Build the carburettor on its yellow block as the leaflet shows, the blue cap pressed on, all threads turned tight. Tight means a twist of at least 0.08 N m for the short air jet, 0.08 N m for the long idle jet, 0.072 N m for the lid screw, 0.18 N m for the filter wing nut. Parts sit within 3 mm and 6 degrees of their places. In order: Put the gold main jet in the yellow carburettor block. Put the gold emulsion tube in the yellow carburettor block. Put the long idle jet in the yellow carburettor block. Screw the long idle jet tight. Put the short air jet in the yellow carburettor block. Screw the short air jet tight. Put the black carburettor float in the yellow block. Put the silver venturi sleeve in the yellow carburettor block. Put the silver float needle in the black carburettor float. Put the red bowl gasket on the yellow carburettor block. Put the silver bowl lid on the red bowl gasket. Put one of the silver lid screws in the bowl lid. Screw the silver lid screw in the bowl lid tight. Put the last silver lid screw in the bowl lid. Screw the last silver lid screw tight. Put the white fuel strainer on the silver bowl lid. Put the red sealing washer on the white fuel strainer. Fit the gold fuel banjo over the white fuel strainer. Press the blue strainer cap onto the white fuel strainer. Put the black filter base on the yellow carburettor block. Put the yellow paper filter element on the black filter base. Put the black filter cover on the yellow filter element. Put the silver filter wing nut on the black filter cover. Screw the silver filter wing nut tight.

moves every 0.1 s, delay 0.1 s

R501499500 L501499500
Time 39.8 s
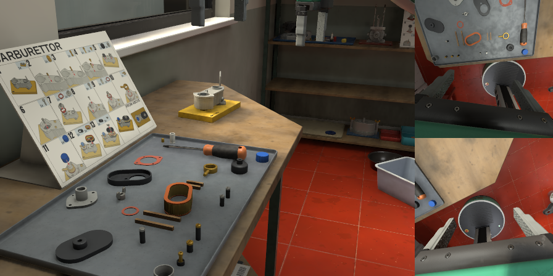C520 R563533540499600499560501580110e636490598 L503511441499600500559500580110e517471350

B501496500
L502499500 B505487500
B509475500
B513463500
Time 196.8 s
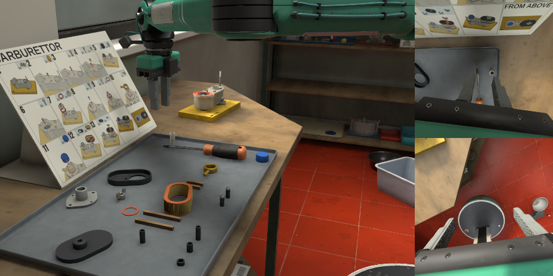C520 R580533594500600499560501580110e653489652 L466569508499600500547500588032e514504428

L482502451500485500500
L482502451500485500500
L482502450500485500500
L482502450500485500500e508500480
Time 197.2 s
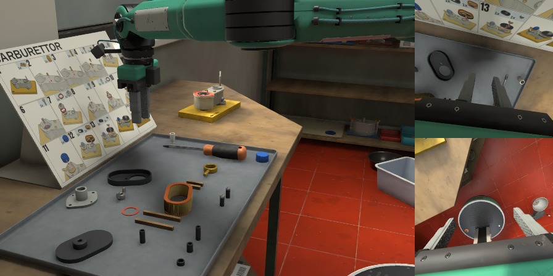C520 R580533593500600499560501580110e653489652 L458571486500600501526499597032e519506415

L481502451500484500500e508499484
L481501452499484500500e507500486
L482502452499485500500e507502489
L482502451500485501500e506502489
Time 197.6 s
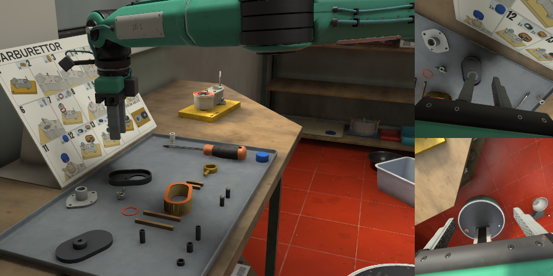C520 R580533593500600499560501580110e653489652 L449572465500600500502500600032e523506408

L482502451500485501500
L482504452500485500500
L484508456500486500500
L489513468499489501500
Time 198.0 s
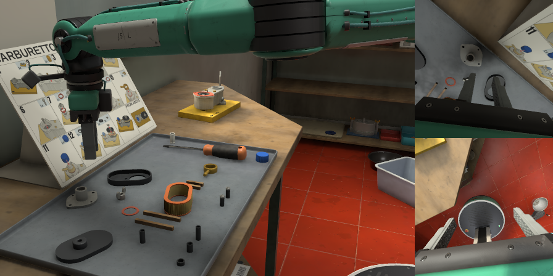C520 R580533593500600500560501580110e653489652 L440575444500600501479499598032e525507404

L494516481499492501500
L498512493
L500505498
L501501500
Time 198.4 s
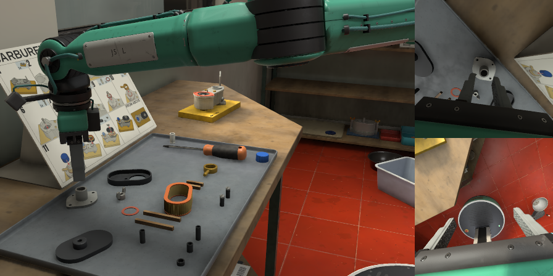C520 R580533594500600499560501580110e653489652 L438581439500600501472499596032e525509405

hold
hold
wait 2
L502499501
L502498501
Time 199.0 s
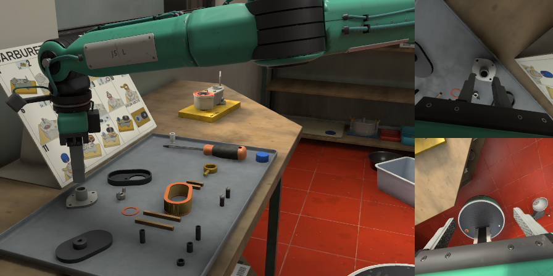C520 R580533593500600499560501580110e653489652 L438581439499600500473499596032e525509405

L502498501
hold
hold
hold
L501509500
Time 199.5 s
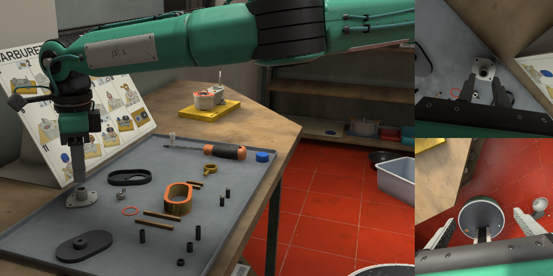C520 R580533593500600499560501580110e653489652 L438581439499600500473499596032e525509405

L501519500
L501520500
L501514500
L501506500
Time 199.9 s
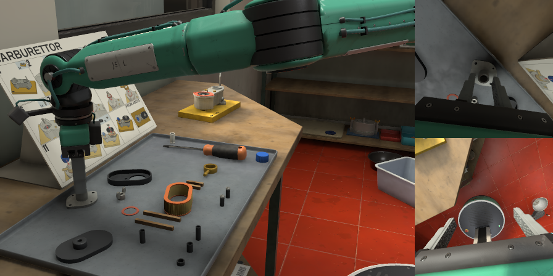C520 R580533593500600499560501580110e653489652 L438588439500600500473500596032e524511406

L502501500
Le498497503
hold
hold
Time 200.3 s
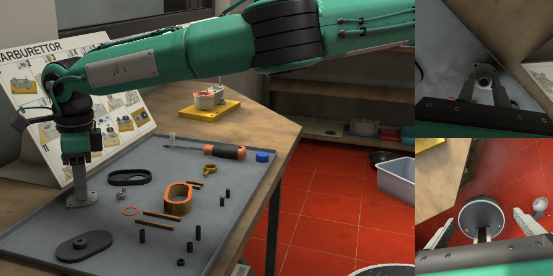C520 R580533593500600499560501580110e653489652 L438590439499600500473499596032e524511406

L501499501500500500468
hold
hold
hold
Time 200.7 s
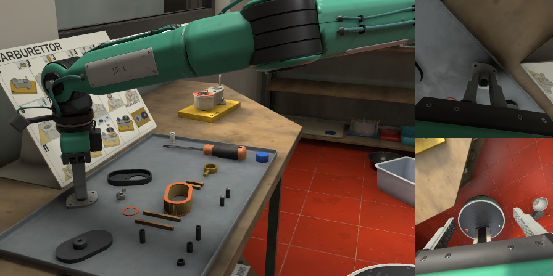C520 R580533593500600499560501580110e653489652 L438590439499600500473500596021e524511407

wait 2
L501493500
L501487500
L502479500
L503472502
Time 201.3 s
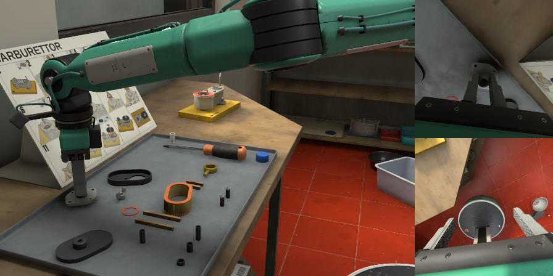C520 R580533593500600499560501580110e653489652 L438587439500600500473499596021e524510405

L507470513500505500500
L511472526500511500500
L516478538500514500500
L519485546500515500500
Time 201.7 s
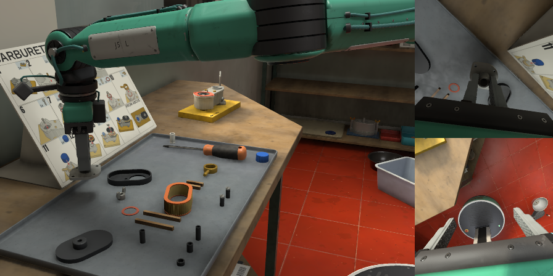C520 R580533593500600500560501580110e653489652 L441576444499600500480499598021e525507404

L521490550500515500500e492496512
L521491551500515499500e491495515
L521490549500515499500e490497517
L522491549500515500500e490498519
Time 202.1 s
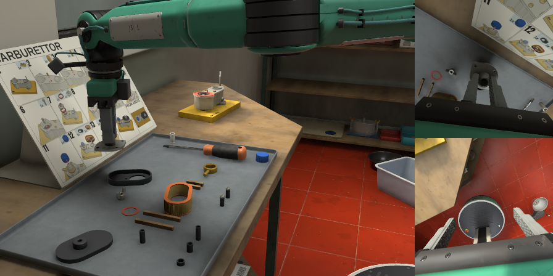C520 R580533594500600500560501580110e653489652 L450571468499600500506500600021e522505409

L521491550500515500500e489497522
L521490550500515500500e488496525
L521490550500515500500
L521491549500515500500
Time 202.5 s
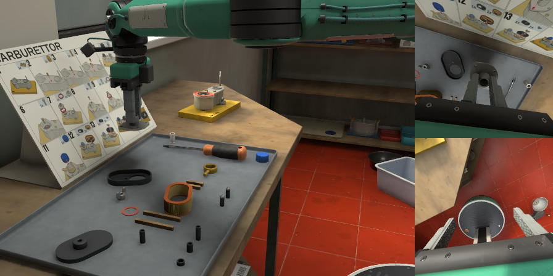C520 R580533593500600500560501580110e653489652 L458568488499600500527500596021e518504416

L521491549500515500500
L521491549500515500500
L521490550501515500500e490496534
L521491550501515500500e491493536
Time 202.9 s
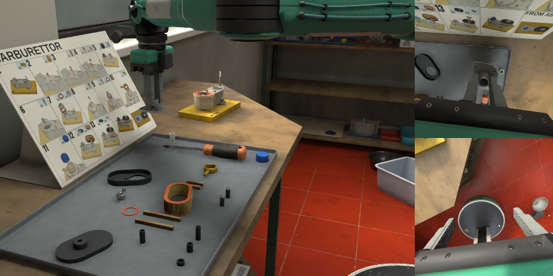C520 R580533593500600500560501580110e653489652 L468564512499600500551501586021e513503432

L521491550500515500500
L521492550500515500500
L522494550500515500500
L521496550500515500500
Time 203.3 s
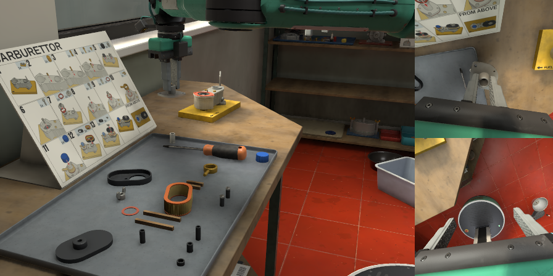C520 R580533594500600500560501580110e653489652 L477561535499600500569500572021e510501449

L521497550500515500500e499499545
L521497550501515501500e501496545
L521497550501515501500
L521499549500515500500
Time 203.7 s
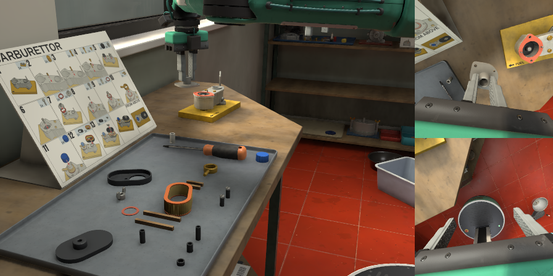C520 R580533594500600499560501580110e653489652 L486560557499600500584501554021e510501469

L521504548500515500500
L519508544501514501500
L513515530501510501500e508506530
L507519514500506500500e505509520
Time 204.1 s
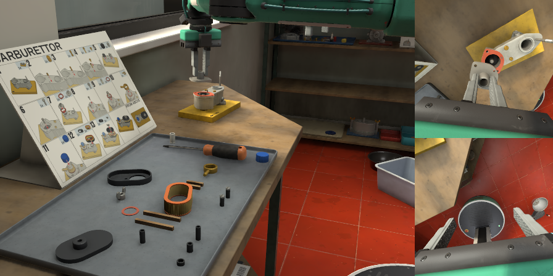C520 R580533594500600499560501580110e653489652 L494563577499600500594501535021e513503486

L503514504e502510509
L501507500e501506504
L500503499
L501501499
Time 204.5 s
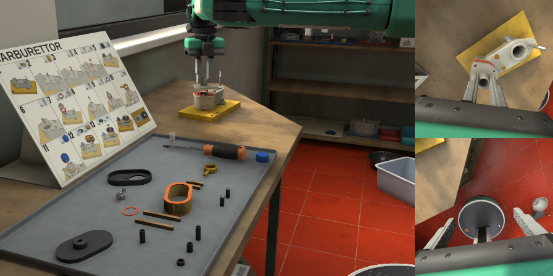C520 R580533594500600499560501580110e653489652 L495568580499600500595501532021e514505488

hold
L501500499
hold
hold
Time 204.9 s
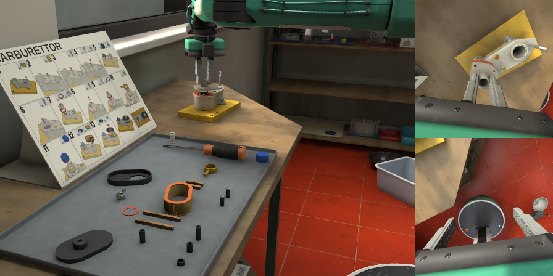C520 R580533594499600499560501580110e653489652 L495569580499600500595501532021e514506488

hold
hold
hold
L500499498
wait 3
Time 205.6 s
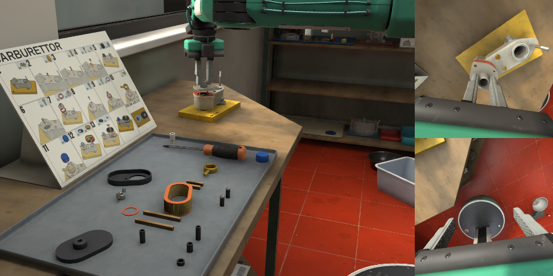C520 R580533594499600499560501580110e653489652 L495569579499600500595501532021e514506488

L501500499
L500502498501501500500
L500504498
L501504499
L501503499
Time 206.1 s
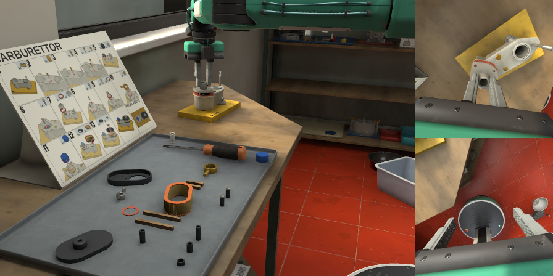C520 R580533594499600499560501580110e653489652 L495571579499600501595500531021e513507487

L501503499
L500503499
L500503498
L500502498
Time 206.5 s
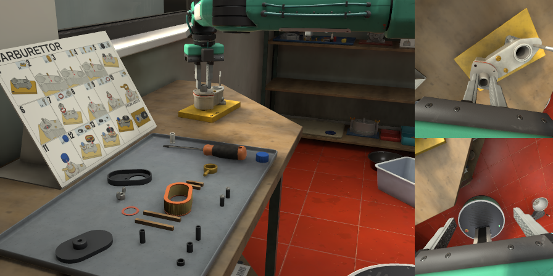C520 R580533594499600499560501580110e653489652 L495572579499600501595500531021e514508487

hold
L500501499500500500510
L500500499500500500507
L501500499
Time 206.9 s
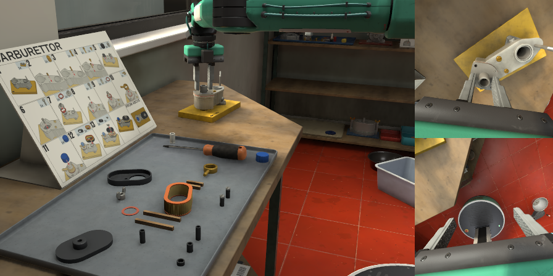C520 R580533594499600499560501580110e653489652 L495573579499600501595500531028e514508487

hold
hold
hold
L501488499
L501478497500499500500
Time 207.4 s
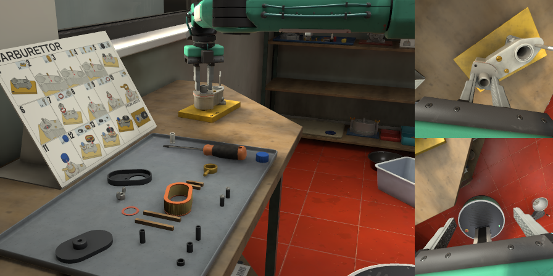C520 R580533594499600499560501580110e653489652 L495573579499600501595500531028e513508487

L502474484500493500500
L503476469500487500500e493485470
L503485455500484500500
L504494447500483500489
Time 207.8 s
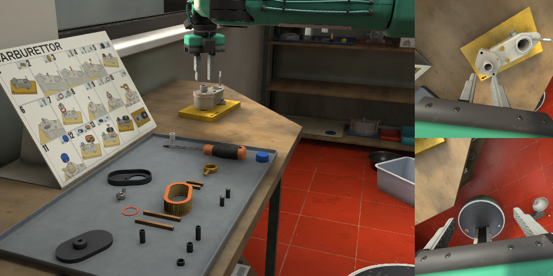C520 R580533594499600499560501580110e653489652 L495563570499600501590501543028e511502474

L504498444500482500500
L505499444500482499500
L505500444499482499500e501500450
L505501444499482499500e505499450
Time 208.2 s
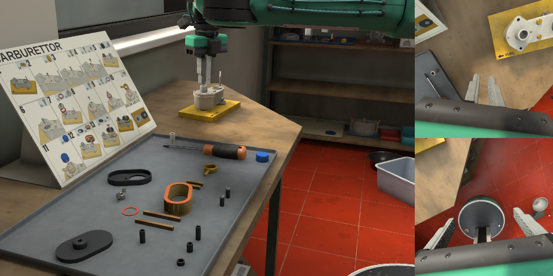C520 R580533594499600499560501580110e653489652 L497562549498600502577500563017e509502455

L505502444500482499500e508499448
L505504444499482499500
L505503445499482500500
L506506445499483500500
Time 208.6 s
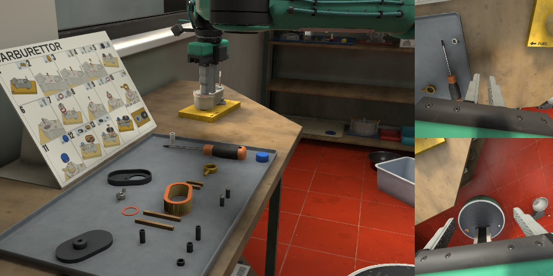C520 R580533594499600499560501580110e653489652 L498563525499600501557500582017e513502432

L505505445500483499500
L505505445500482499500
L505506446500482500500
L505506446499482500500
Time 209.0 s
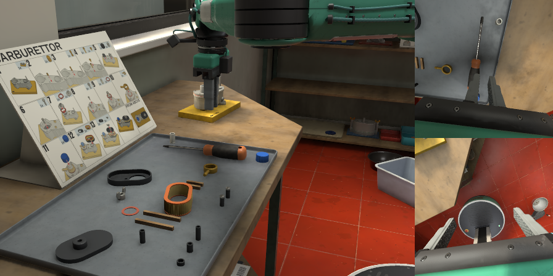C520 R580533593500600499560501580110e653489652 L500567497499600501530499595017e525505403

L505506446499482500500
L505506446500482500500
L505505446500483500500
L505505446500483499500
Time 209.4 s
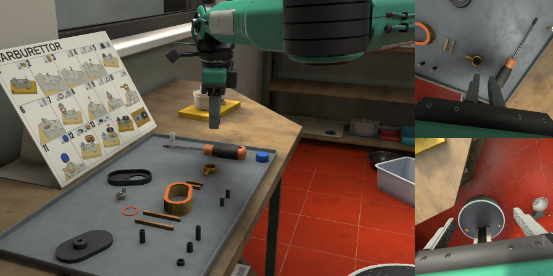C520 R580533593500600499560501580110e653489652 L502570473499600501503499600017e541506385

L505506446500482499500
L505506446499482500500
Re499502500 L506508448499483500500e539503475
L505511452500484500500e536506480
